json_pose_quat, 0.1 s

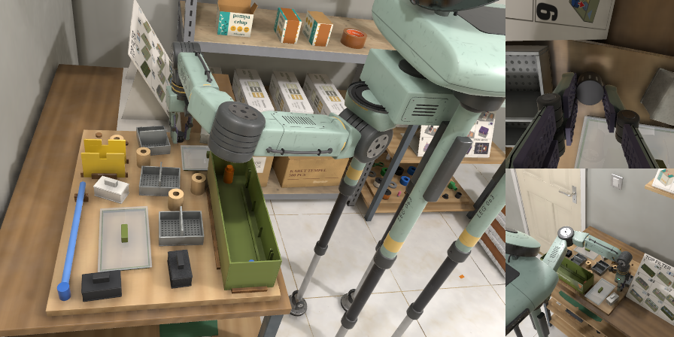R 636 -247 50, 0 0 -100, -99 -17 0, 25. Base. Camera 730 754 779, -24 -74 -63, -97 18 16
{"arm": {"position": [0.636, -0.247, 0.050], "rotation": [0.001, 0.764, -0.646, 0.001], "gripper": 0.025}, "base": [0.000, 0.000, 0.000]}

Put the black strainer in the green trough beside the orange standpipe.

{"arm": {"position": [0.636, -0.246, 0.057], "gripper": 0.000}}
